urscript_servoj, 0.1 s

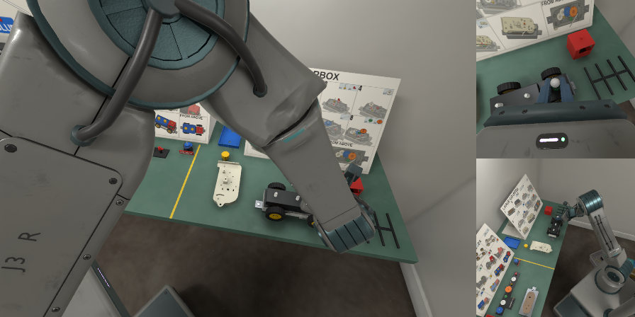R joints -6 43 -34 114 -71 -45 -128, 637 -115 78, 65 22 -73, 31 -95 0, 17. Torso joints 500. Camera 266 -129 550, 51 42 -75, 67 -74 5
servoj([-0.1117, 0.7469, -0.5976, 1.9895, -1.2439, -0.7892, -2.2329])
rq_move(216)
set_torso([0.500])

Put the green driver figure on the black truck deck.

servoj([-0.1076, 0.7593, -0.5941, 1.9920, -1.2262, -0.7948, -2.2516])
rq_move(255)
